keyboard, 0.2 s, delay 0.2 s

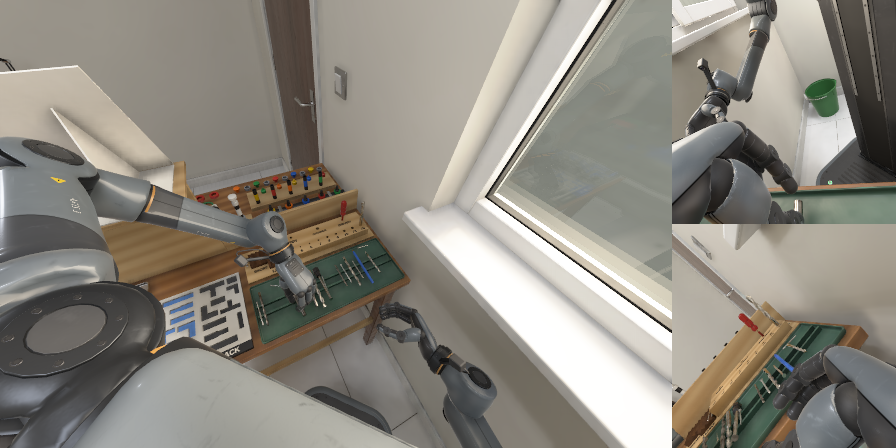R 126 608 209, -95 17 26, 29 16 94, 30, tips 17 23 123, 26 70 125, 6 70 124, -15 70 121. L -107 596 249, -7 98 -19, -81 6 59, 7, tips 17 -29 124, 25 -60 125, 6 -43 75, -13 -40 67. Base. Head 20 48. Camera 665, 0 74 67, 100 0 0

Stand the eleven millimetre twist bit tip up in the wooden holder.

L> a3 f2 w8 k4 q13 j2 x1 index 0 -2 1
